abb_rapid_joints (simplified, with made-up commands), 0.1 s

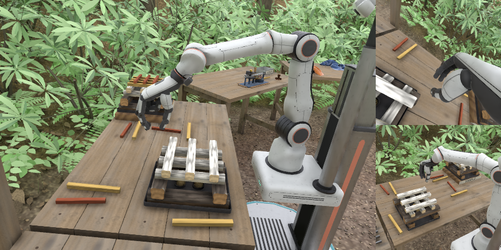R joints -15 3 100 -24 48 7, 641 147 166, 0 1 -100, 100 2 0, 34, tips 21 39 177, 34 94 178, 9 94 178, -14 57 94, -31 56 83. Torso joints 339. Base. Camera 493 1058 600, 2 -91 -42, -100 -5 6
MoveAbsJ [-14.9,2.6,100.3,-24.3,48.2,7.4], v10, fine, tool0;
g_MoveTo 33.6;
Set_thumb [21.1,38.9,176.9];
Set_index [33.5,93.8,178.4];
Set_middle [9.1,93.9,178.3];
Set_ring [-14.1,57.0,93.7];
Set_little [-30.7,56.4,83.5];
Set_torso [338.8];
Set_base [0.0,0.0,0.0];

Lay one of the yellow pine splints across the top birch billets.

MoveAbsJ [-9.2,4.6,99.8,-19.0,44.9,0.6], v300, fine, tool0;
g_MoveTo 34.1;
Set_thumb [21.2,39.0,176.9];
Set_index [33.5,93.9,178.4];
Set_middle [9.1,93.9,178.2];
Set_ring [-14.2,56.9,93.3];
Set_little [-30.5,55.5,84.5];
